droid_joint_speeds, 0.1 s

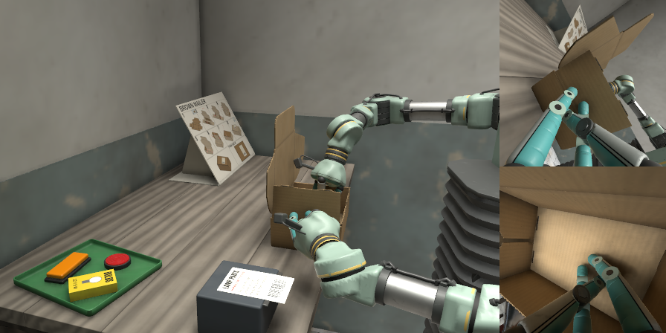R joints 85 29 -92 102 -123 67 -7, 548 -13 850, 27 43 -86, -35 -79 -50, 28, tips 0 34 130, 12 12 155, -14 7 156. L joints 44 51 -47 84 -41 55 -106, 574 181 935, 34 -94 1, -2 1 100, 32, tips 0 -33 130, 13 -12 155, -19 -10 154. Torso joints 284. Base. Camera 534 1005 1286, 18 -94 -29, -98 -19 0

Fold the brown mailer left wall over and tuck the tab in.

[0.00, 0.00, 0.00, 0.00, 0.00, 0.00, 0.00, 0.65, 0.000, 0.000, 0.000, 0.000, 0.000, 0.000, -0.011, 0.011, 0.001, 0.09, -0.05, 0.10, -0.07, 0.19, 0.21, 0.04, 0.75, 0.000, 0.000, 0.000, 0.000, 0.000, 0.000, 0.023, 0.011, -0.004, 0.000, 0.000, 0.000, 0.00]
